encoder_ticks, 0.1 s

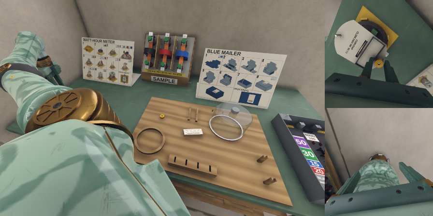R joints 28 23 -116 50 -161 26 -58, 167 -253 440, -1 0 -100, -63 -78 0, 110. L joints 108 120 -81 36 112 -119 112, -67 815 1004, 0 0 -100, 40 92 0, 30. Torso joints 329. Base. Head 58 44. Camera 112 70 1369, 38 61 -69, 85 -52 0
2364,2309,734,2613,221,2341,1388,110,3274,3410,1128,2457,3325,695,3319,30,329,0,0,2048,2713,2548

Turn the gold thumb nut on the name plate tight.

2364,2309,734,2613,220,2341,1388,110,3248,3415,1109,2460,3355,718,3616,30,329,0,0,2048,2713,2548
